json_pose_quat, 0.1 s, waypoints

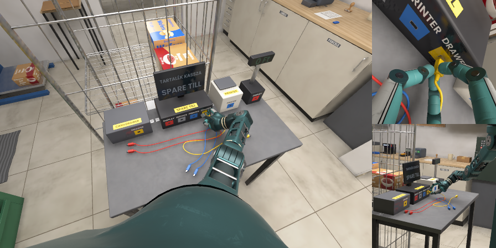R 672 -3 51, 69 42 -59, 67 -68 29, 8, tips 0 -8 152, 15 8 151, -11 6 153. Base. Head 11 54. Camera 95 11 765, 57 11 -81, 19 -98 0
{"arm": {"position": [0.672, -0.003, 0.051], "rotation": [0.039, -0.800, -0.396, -0.449], "gripper": 0.008, "thumb": [0.000, -0.008, 0.152], "index": [0.015, 0.008, 0.151], "middle": [-0.011, 0.006, 0.153]}, "base": [0.000, 0.000, 0.000], "head": [0.194, 0.949]}

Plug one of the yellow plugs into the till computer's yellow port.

{"arm": {"position": [0.682, 0.004, 0.056], "rotation": [0.038, -0.799, -0.396, -0.451], "gripper": 0.000, "thumb": [0.000, 0.002, 0.147], "index": [0.003, 0.002, 0.146], "middle": [0.004, -0.003, 0.145]}, "base": [0.001, 0.000, 0.000], "head": [0.191, 0.949]}
